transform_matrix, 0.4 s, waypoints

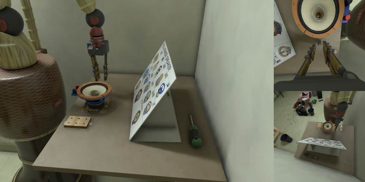R 377 145 103, 0 0 -100, -99 -17 0, 28. Camera 828 -681 539, -26 83 -49, 95 30 -1
matrix: 0.168 -0.986 0.003 0.377 -0.986 -0.168 0.003 0.145 -0.002 -0.004 -1.000 0.103; gripper: 0.028

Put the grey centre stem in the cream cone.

matrix: 0.168 -0.986 0.003 0.377 -0.986 -0.168 0.003 0.143 -0.002 -0.003 -1.000 0.066
